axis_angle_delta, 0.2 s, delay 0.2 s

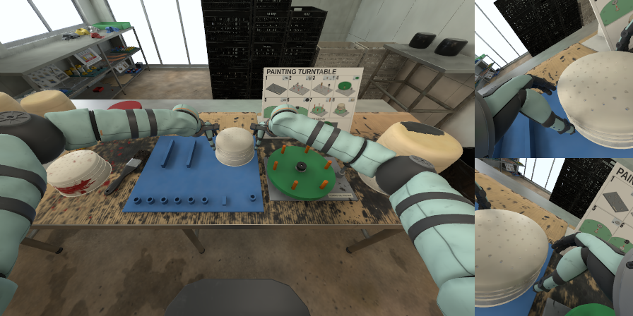R 634 -77 934, 3 31 -95, 100 -8 0, 72, tips 12 -3 105, 21 81 105, 6 81 106. L 633 95 933, 2 -30 -95, -100 -9 0, 72, tips 13 3 105, 20 -82 105, 5 -81 106. Base. Head 0 40. Camera 148 0 1362, 67 0 -74, 0 -100 0

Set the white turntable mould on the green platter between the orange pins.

right position: 0.0 2.1 -1.1; gripper: 7.2; thumb: 0.0 0.0 0.0; index: 0.0 0.0 0.0; middle: 0.0 0.0 0.0
left position: -0.1 -2.1 -1.1; rotation: -0.21 -0.96 0.17 0.1; gripper: 7.2; thumb: 0.0 0.0 0.0; index: 0.0 0.0 0.0; middle: 0.0 -0.1 0.0
base: 0.0 0.0 0.0
head: -0.1 0.0
